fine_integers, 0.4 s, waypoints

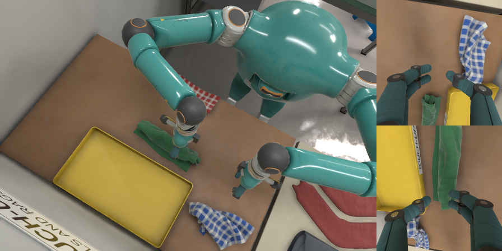R 532 -178 903, 18 0 -98, -98 0 -18, 33, tips 0 -25 144, 12 26 146, -12 25 146. L 539 43 903, 20 0 -98, 98 0 20, 28, tips 0 22 143, 12 -23 145, -12 -24 145. Base. Camera 700 -109 1669, -31 -10 -95, -49 87 7
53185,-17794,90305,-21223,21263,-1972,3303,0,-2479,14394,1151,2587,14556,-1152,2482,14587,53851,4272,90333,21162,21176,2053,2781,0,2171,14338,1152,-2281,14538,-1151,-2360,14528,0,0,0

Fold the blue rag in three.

62312,-6399,93339,-21125,21182,-2088,4006,0,-2930,14505,1152,2824,14647,-1151,2782,14682,63386,12021,93447,21172,21013,2366,3974,0,2914,14525,1152,-2757,14651,-1151,-2749,14642,0,0,0
